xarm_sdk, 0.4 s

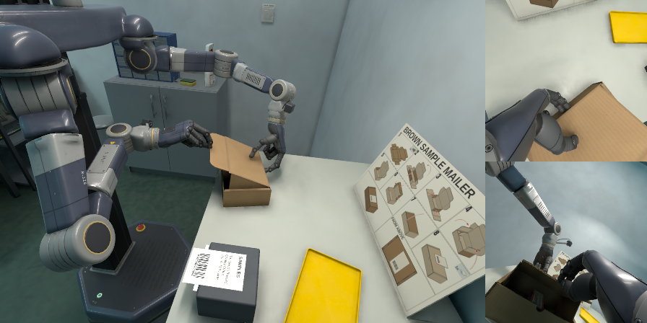R 364 -12 948, 77 21 -60, 59 14 80, 0, tips 16 48 122, 25 51 123, 7 53 124, -10 42 56, -22 41 51. L 526 37 879, -65 -41 -65, -73 7 68, 54, tips 15 -14 124, 23 -83 125, 7 -85 125, -10 -40 64, -21 -40 58. Base. Camera 527 -619 1319, -7 82 -56, 99 13 6
right.set_servo_cartesian([363.9, -12.1, 948.4, 127.0, -0.8, 104.3])
right.set_gripper_position(0)
right.move_thumb(15.6, 47.7, 121.8)
right.move_index(25.4, 50.9, 122.6)
right.move_middle(6.7, 52.6, 123.9)
right.move_ring(-10.0, 42.2, 55.9)
right.move_little(-21.9, 41.5, 50.8)
left.set_servo_cartesian([526.5, 37.0, 879.4, 133.5, -19.9, -75.8])
left.set_gripper_position(482)
left.move_thumb(14.7, -14.4, 124.2)
left.move_index(23.5, -83.1, 125.5)
left.move_middle(6.7, -84.6, 125.0)
left.move_ring(-10.2, -40.3, 63.6)
left.move_little(-21.4, -39.6, 57.7)
base.move(0.0, 0.0, 0.0)

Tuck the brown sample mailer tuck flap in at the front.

right.set_servo_cartesian([376.5, -8.9, 940.5, 125.5, -0.2, 104.3])
right.move_thumb(21.3, 81.4, 98.7)
right.move_index(20.5, 39.2, 116.7)
right.move_middle(4.3, 34.2, 112.4)
right.move_ring(-10.2, 42.4, 55.8)
right.move_little(-21.1, 40.6, 51.4)
left.set_servo_cartesian([525.0, 37.1, 879.7, 130.7, -20.1, -75.8])
left.set_gripper_position(410)
left.move_thumb(14.6, -10.3, 124.3)
left.move_index(23.5, -82.2, 125.5)
left.move_middle(5.7, -82.4, 125.0)
left.move_ring(-10.2, -40.3, 65.8)
left.move_little(-21.3, -39.1, 59.5)
base.move(0.1, -0.1, 0.0)
